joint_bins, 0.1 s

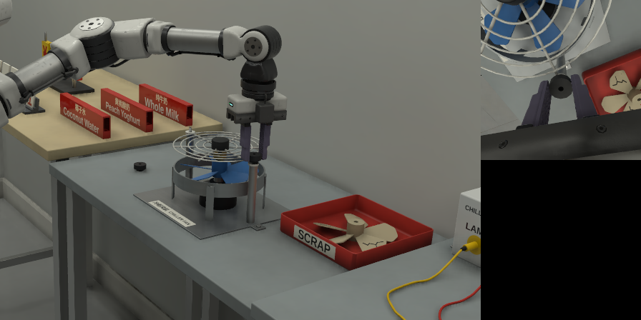R joints 7 112 91 76 69 94 -141, 643 -425 153, 0 0 -100, 85 -53 0, 28. Torso joints 543. Camera -665 -1216 667, 80 50 -33, 55 -84 5

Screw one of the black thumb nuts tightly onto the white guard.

128 125 125 128 131 130 169 41 128
